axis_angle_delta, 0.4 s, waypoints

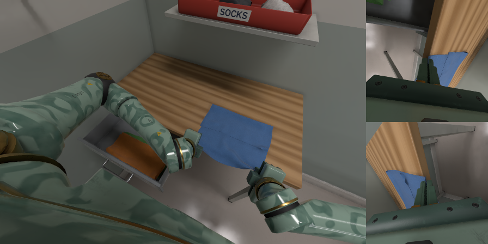R 394 -139 813, 64 -1 -77, -77 3 -64, 3. L 403 99 812, 63 -3 -77, 77 -2 64, 2. Base. Head 26 54. Camera 156 32 1302, 52 25 -81, 44 -90 0

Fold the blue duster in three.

right position: 0.0 0.0 0.0; gripper: 0.4
left position: 0.0 0.0 0.0; rotation: 0.76 0.64 -0.13 0.1; gripper: 0.1
base: -3.5 0.0 -0.1
